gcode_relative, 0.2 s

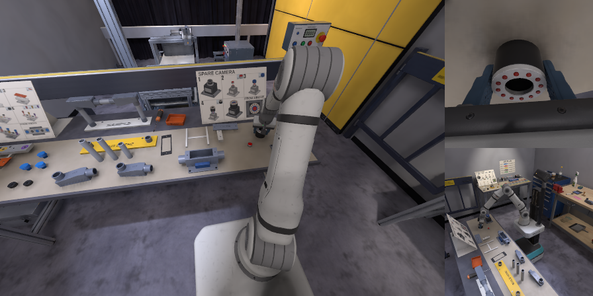R 598 -194 23, 31 -11 -95, 34 94 0, 58. Base. Head -10 48. Camera 1 136 598, 66 -12 -74, -17 -98 0

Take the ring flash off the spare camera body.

G91 G1 X0.0 Y0.0 Z0.0 A0.0 B0.0 C0.0 S74.2
